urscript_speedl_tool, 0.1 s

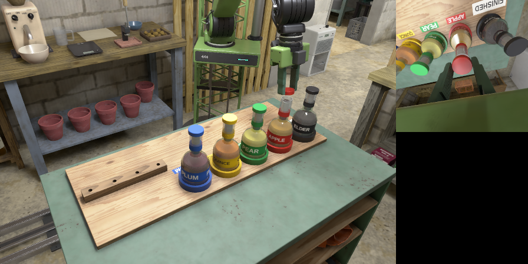R 282 425 823, 9 99 -14, 84 0 54, 40. Base. Camera 638, 1 58 82, 100 -2 0

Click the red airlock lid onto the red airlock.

speedl(in_tool([0.009, -0.006, 0.041, 0.00, 0.00, 0.00]), a=5)
rq_move(252)
set_base([0.000, 0.000, 0.00])
